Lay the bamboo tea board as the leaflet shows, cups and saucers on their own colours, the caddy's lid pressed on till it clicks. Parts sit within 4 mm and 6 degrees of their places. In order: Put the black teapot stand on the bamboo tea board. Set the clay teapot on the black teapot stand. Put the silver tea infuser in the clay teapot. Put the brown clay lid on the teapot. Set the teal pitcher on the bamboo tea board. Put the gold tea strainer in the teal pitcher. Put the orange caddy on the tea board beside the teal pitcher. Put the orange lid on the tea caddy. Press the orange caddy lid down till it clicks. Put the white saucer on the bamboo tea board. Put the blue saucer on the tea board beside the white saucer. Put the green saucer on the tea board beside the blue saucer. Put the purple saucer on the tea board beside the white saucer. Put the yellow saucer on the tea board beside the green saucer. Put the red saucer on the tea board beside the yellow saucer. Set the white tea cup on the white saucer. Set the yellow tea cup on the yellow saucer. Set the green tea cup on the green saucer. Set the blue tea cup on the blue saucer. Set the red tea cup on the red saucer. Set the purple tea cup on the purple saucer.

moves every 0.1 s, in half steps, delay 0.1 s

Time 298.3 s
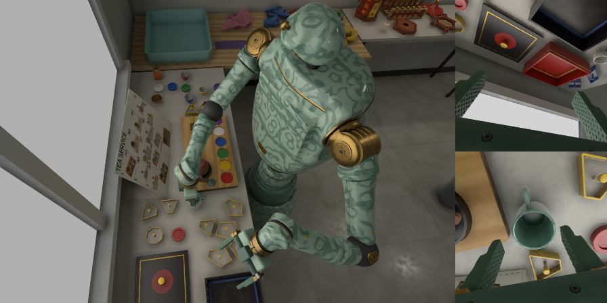C559 R474758349500600500516500401072e491705420 L510714276443577470547500412110e608701287

R507520493500498500500
R507524495
R502526498
R502534500
R500540500
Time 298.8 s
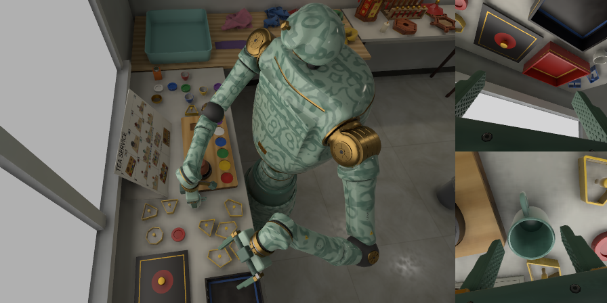C559 R475763348500600500517500401072e493706419 L510714276443577470547500412110e608701287

R500534500
R500524500
R502514500
R502508500
hold
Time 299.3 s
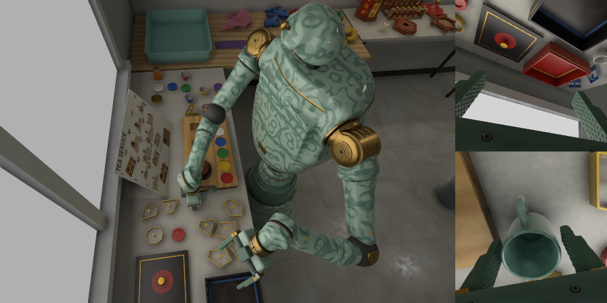C559 R475771348500600500517500401072e495706417 L510714276443577470547500412110e608701287

hold
R500500500500500500478
hold
hold
hold
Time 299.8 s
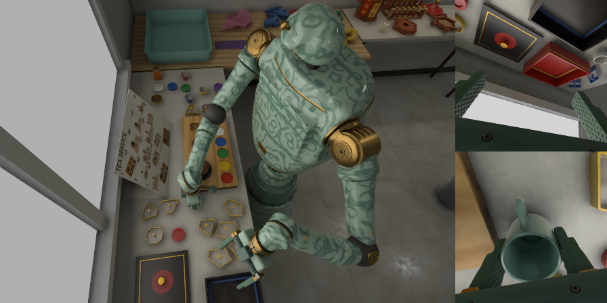C559 R475771348500600500517500401057e495706417 L510714276443577470547500412110e608701287

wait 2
R500472500500500500490
R500444502
R499418504
R500406510500496500500
R499412526500484500500
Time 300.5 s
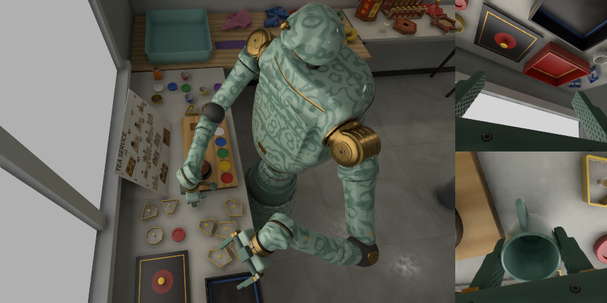C559 R475759349500600500517500402057e492706420 L510714276443577470547500412110e608701287

R499430547500472498500
R496446560500464498500
R497454565502462500500
R497456565502462500500
R497458563502462500500e455476560
